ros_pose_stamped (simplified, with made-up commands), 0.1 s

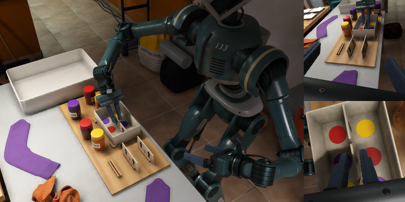R 475 -145 67, 0 50 -86, 100 0 0, 20. L 392 295 236, 31 -90 -29, -90 -18 -41, 110. Base. Camera 852 754 993, -40 -64 -65, -85 53 0
right_pose: {position: {x: 0.4748, y: -0.1455, z: 0.0668}, orientation: {x: -0.682, y: -0.684, z: -0.185, w: 0.183}}
right_gripper: {position: 0.0197}
left_pose: {position: {x: 0.3923, y: 0.2951, z: 0.2357}, orientation: {x: 0.538, y: -0.597, z: 0.549, w: 0.230}}
left_gripper: {position: 0.1100}
base: {forward: 0.0000, left: 0.0000, turn_left: 0.000}

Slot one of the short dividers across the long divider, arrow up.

right_pose: {position: {x: 0.4751, y: -0.1410, z: 0.1065}, orientation: {x: -0.682, y: -0.684, z: -0.184, w: 0.183}}
left_pose: {position: {x: 0.3919, y: 0.2949, z: 0.2356}, orientation: {x: 0.538, y: -0.597, z: 0.549, w: 0.230}}
base: {forward: -0.0001, left: 0.0002, turn_left: 0.000}
